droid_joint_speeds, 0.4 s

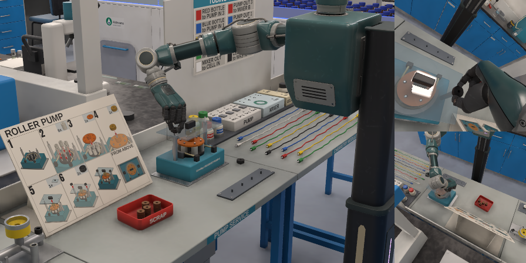R joints 82 9 -100 48 120 -101 -130, 546 -15 168, 0 -1 -100, -98 19 0, 10, tips 15 29 124, 15 65 125, 7 45 63, -10 43 56, -22 42 51. Torso joints 788. Base. Camera -528 1342 768, 55 -76 -33, -81 -59 0

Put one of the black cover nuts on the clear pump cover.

[-0.01, 0.00, 0.01, 0.00, -0.01, 0.00, 0.00, 1.00, 0.000, 0.000, 0.000, 0.000, 0.000, 0.000, 0.000, 0.000, 0.000, 0.000, 0.000, 0.000, 0.000, 0.000, 0.000, 0.000, 0.000, 0.000, 0.000]
